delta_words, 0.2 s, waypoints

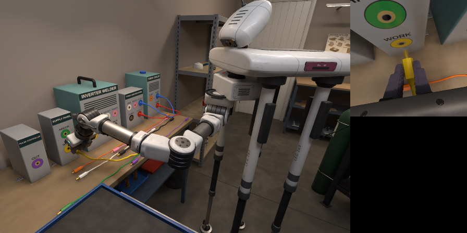R -419 473 705, -50 82 29, 50 -1 87, 18. Base. Camera 558, 1 39 92, 100 -3 0

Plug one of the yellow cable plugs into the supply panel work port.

R left 10 away 1 tipaway 0 close 18 B500500500
